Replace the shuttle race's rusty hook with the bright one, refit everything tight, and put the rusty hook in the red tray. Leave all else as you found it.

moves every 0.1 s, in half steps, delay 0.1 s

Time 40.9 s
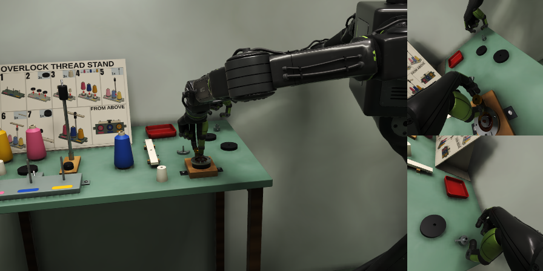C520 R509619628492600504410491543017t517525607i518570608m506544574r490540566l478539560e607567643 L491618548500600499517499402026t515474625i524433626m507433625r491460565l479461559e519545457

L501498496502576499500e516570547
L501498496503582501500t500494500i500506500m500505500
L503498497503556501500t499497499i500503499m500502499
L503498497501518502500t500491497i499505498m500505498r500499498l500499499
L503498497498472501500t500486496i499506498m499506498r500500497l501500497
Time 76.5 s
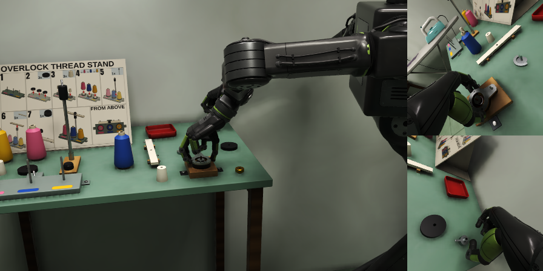C520 R509619628492600504410491543017t517525607i518570608m506544574r490540566l478539560e607567643 L493621537500600500600500507050t515486624i524421625m506421625r490460559l479460553e518541468

L503472497t501487499r500499498l500499499
L504472499t501487498i499508499m500508499e499482498
L499472496e499476496
R501494496 L496472493t500490498i499507499m500507499r500498499l500499499
R499484479 L492478490t500494499i500506499m500506499
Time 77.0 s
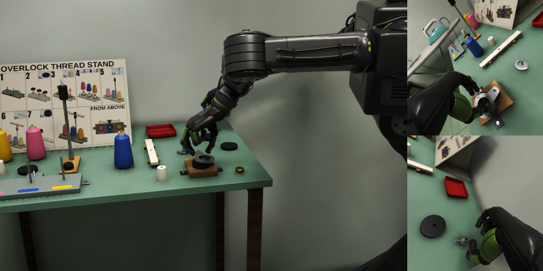C520 R509619628492600504410491543017t517525607i518570608m506544574r490540566l478539560e607566643 L493614537500600500600500507026t516471622i523430624m506430624r490458556l478459551e518536467

R498474473 L489480491t499504502i501501501m500502501r500502510l501502508
R498486482 Lt499504503i501500502m500501502
Lt499502502i500501501m500501502
R501498497 Lt500498501i500504500m500503501
L504498499t500495500i500505500m500505500l500500501
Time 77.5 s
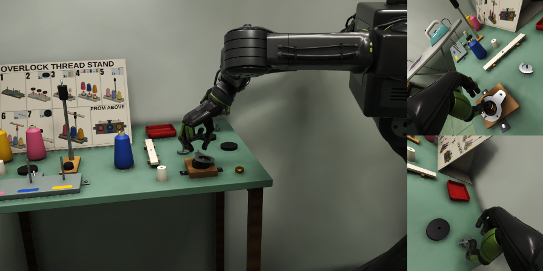C520 R508617625492600504410491543017t517525607i518570608m506544574r490540566l478539560e606568642 L491611536500600500600500507022t515471624i524433625m506435625r490460565l479461559e518534466

Lt500495500i500504500m500505500
L501498497t500495500i500505500m500505500
Lt500496500i500505500m500505500
Lt500496500i500505500m500505500
Lt500495500i500505500m500505500
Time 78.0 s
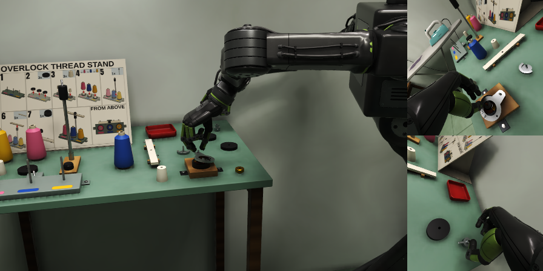C520 R509617625492600504410491543017t517525607i518570608m506544574r490540566l478539560e606568642 L491611536500600500600500507008t515464625i524441625m506442625r490460566l479461560e518534466

Lt500495500i500505500m500505500
L504500499499498503500t500512500i500489500m500487500
L508502499498494507500t500525500i501476500m500476500
L513504502497490511500t500534500i501468500m500471500
L514504504498488513500i499477500m500477500
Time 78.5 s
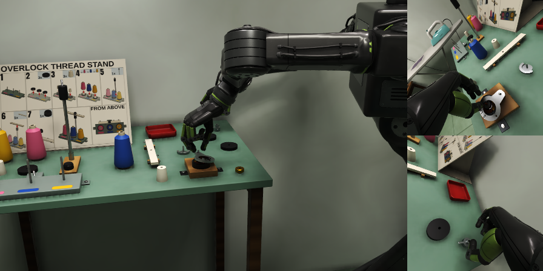C520 R508617625492600504410491543017t517525607i518570608m506544574r490540566l478539560e606568642 L491611536498600499600502509022t515472625i524434626m506434626r490460566l479461560e518535467

L514504504498488513500t500513499i499488499
L513504502497488511500
L513506502497490511500
L513506502498490513500
L514504504496488514500
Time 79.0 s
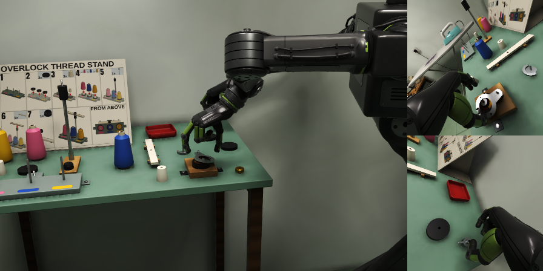C520 R509617625492600504410491543017t517525607i518570608m506544574r490540566l478539560e606568642 L494613537487599496597514519069t515495624i524411625m506412626r490460566l479461560e519537474

L514504504496488512500
L511504503497492509500
L506502500499496504500
hold
hold
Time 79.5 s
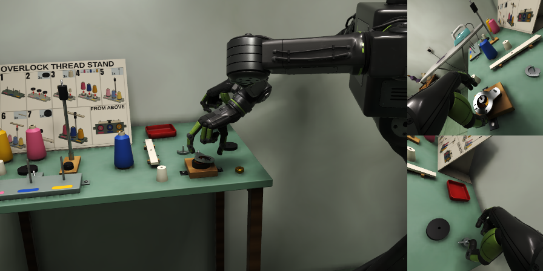C520 R509617625492600504410491543017t517525607i518570608m506544574r490540566l478539560e605568642 L497615539478597492594523527069t515496624i524411625m506411626r490460566l479461560e520540481

L499504498499500498500
L497512499499500496500
L497516499499498496500
L499516496499498496500
L499516496
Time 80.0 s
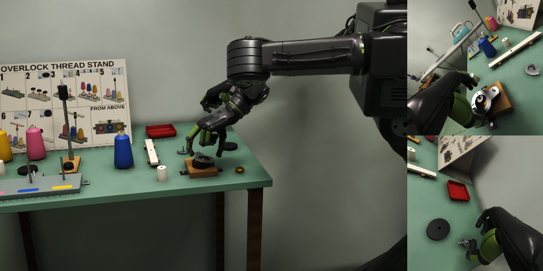C520 R508617625492600504410491543017t517525607i518570608m506544574r490540566l478539560e605568642 L496617539480598491594521527069t515496624i524411625m506411626r490460566l479461560e520542481

L499514496e502504506
L499508498
L499500498
hold
hold
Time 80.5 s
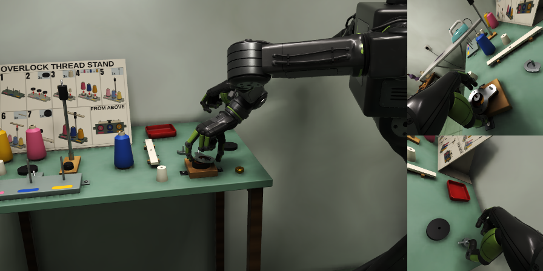C520 R509617625492600504410491543017t517525607i518570608m506544574r490540566l478539560e605568642 L495620538482598491594520527069t515496624i524411625m506411626r490460566l479461560e521543482

Lt500494500i500506500m500505499
hold
Lt500494500i500506500m500505500
Lt500495500i500505500m500505500
Lt500496500i500505500m500505500
Lt500496500i500505500m500505500
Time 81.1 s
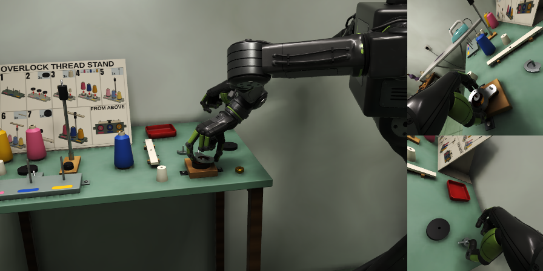C520 R509617625492600504410491543017t517525607i518570608m506544574r490540566l478539560e605568642 L495620538482598491594520527054t515488624i524419625m506419625r490460566l479461560e521543482

Lt500501500i499500500m500501500
Lt500495500i499502500m500501500l500500499
Lt500488499i499504500m500503499r500500497l500500497
Lt501484499i500507500m500506499l501500497
Lr500500497
Lt501485498i500509499m500508498r500500497l501499498
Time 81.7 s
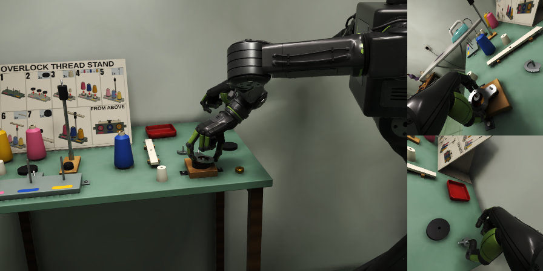C520 R509617625492600504410491543017t517525607i518570608m506544574r490540566l478539560e605568642 L495620538482598491594520527051t515486624i524420625m506420625r490460564l479461557e521543482

Ll501500498
Lr500500497l500500498
Lr500500497l500500498
L501496497503500495500
L499494496508500485500m500507499r500499497l500499498
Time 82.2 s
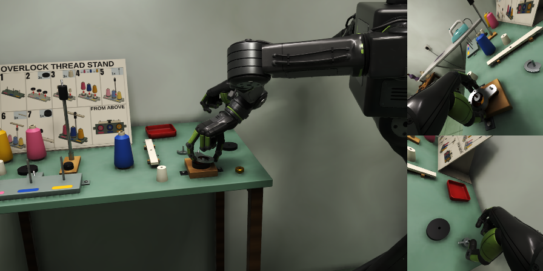C520 R508617625492600504410491543017t517525607i518570608m506544574r490540566l478539560e605568642 L495620538482598491594520527050t515486624i524421625m506421625r490460560l479460554e521543482

L497494497510500480500
L497492497512500479500
L499490496511502482500t502485498r499499499l500499499
L499488498507502489500
L501486497503500495500
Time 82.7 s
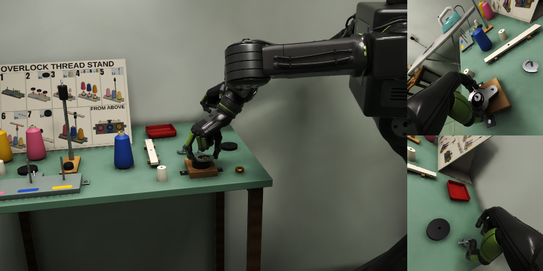C520 R508617625492600504410491543017t517525607i518570608m506544574r490540566l478539560e605568642 L495619538498600499596503528050t515486624i524421625m506421625r490459557l479459552e519542474

L501484497r500498499
L501482497t501487498i499506499m500510498
L501478497t500486498
L499482496t500487498i500504500m500506500
Lt500492499i500504500m500504500
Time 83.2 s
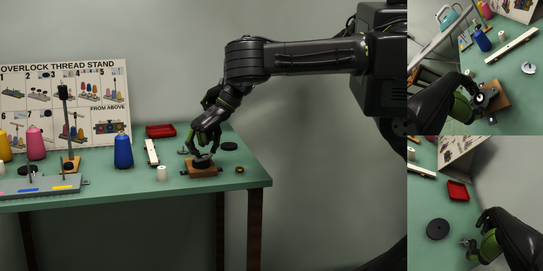C520 R509617625492600504410491543017t517525607i518570608m506544574r490540566l478539560e606568642 L495615538500600500596500528029t516474623i523431624m506430623r490457556l478459551e519540473

L501496497t499507502i501497501m500498502r500501502l500501502
Lt499504502i500502501m500502501r500503510l501502508
Lt499501502m500503501
hold
Lt500496500i500505500m500504500l500500502
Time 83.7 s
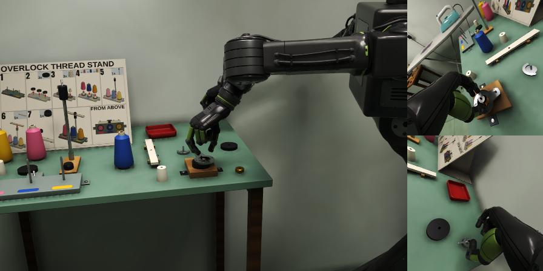C520 R509617625492600504410491543017t517525607i518570608m506544574r490540566l478539560e605568642 L495614538500600500596500528023t515472624i523434625m506434625r490460564l479461558e519539473

Lt500495500i500505500m500505500
Lt500495500i500505500
Lt500496500i500505500m500505500
Lt500495500i500505500m500505500
Lt500495500i500505500m500505500
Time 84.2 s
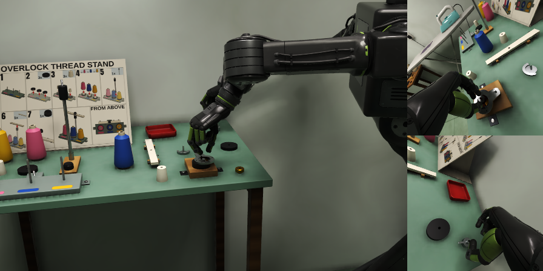C520 R509617625492600504410491543017t517525607i518570608m506544574r490540566l478539560e605568642 L495614538500600500596500528010t515465624i523441625m506440625r490460566l479461560e519539473

Lt500495500i500505500m500505500
Lt500501500i501500500m500497500
L501498497500512500500t500517500i500483500m500483500
L502498499500528500500t500530500i501472500m500474500
L500498500500536500500t500537500i501465500m500470501
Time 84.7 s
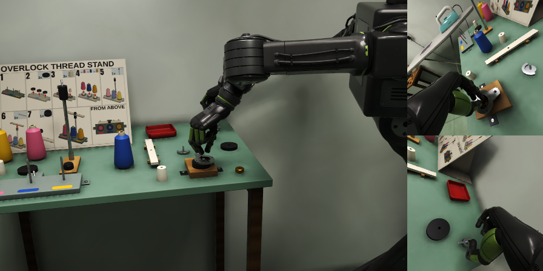C520 R509617625492600504410491543017t517525607i518570608m506544574r490540566l478539560e605568642 L495614538500600500597500525010t515465625i524441626m506439625r490460566l479461560e519539472

L500498500502536499500t500534499i499469500m500467500
L500498500502536499500
L500498500500536500500i499490499e499488477
L503498501500536500500
L501498502500536500500
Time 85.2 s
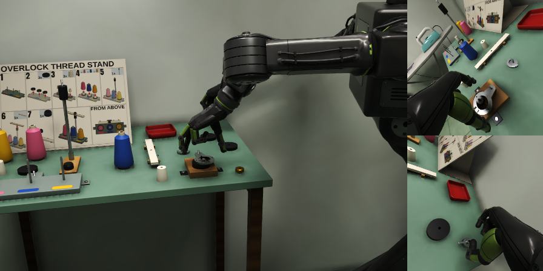C520 R508616625492600504410491543017t517525607i518570608m506544574r490540566l478539560e605567642 L495614539500600500600500491096t515509624i523399626m507397626r490460566l479461560e518537465

L500498500502536499500i500498499
L500498500502536499500e500490475
L502498499502536499500
L500498500500536500500
L501496502501536502500
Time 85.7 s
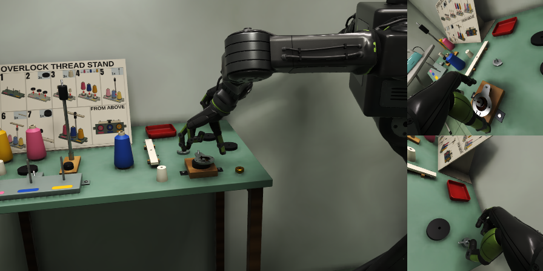C520 R509617625492600504410491543017t517525607i518570608m506544574r490540566l478539560e606567642 L495614539500600500591500458096t515510624i523401626m507397625r490460566l479461560e518535458

Re497502499 L501498502502536499500e501488485
L502498499502536499500
L500498500500536500500
L500498500500536500500
L502498499500536500500
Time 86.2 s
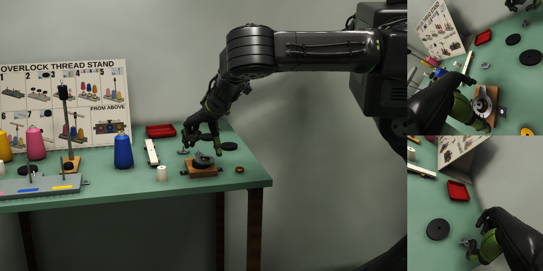C520 R509617625492600504410491543017t517525607i518570608m506544574r490540566l478539560e606568642 L494614540500600500571500430096t515510624i523401626m507397625r490460566l479461560e519532454

L502498499500536500500e501476508
L500498500499536498500e501480508
L500498500502536499500
L503498501502536499500e500502500
L502498499500524500500
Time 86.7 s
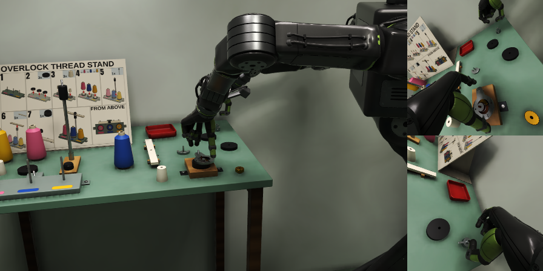C520 R509617625492600504410491543017t517525607i518570608m506544574r490540566l478539560e606568642 L494614541500600500544500410096t515510624i523401626m507397625r490460566l479461560e519527455

L502498499500510500500
hold
hold
L500508500
L497518503
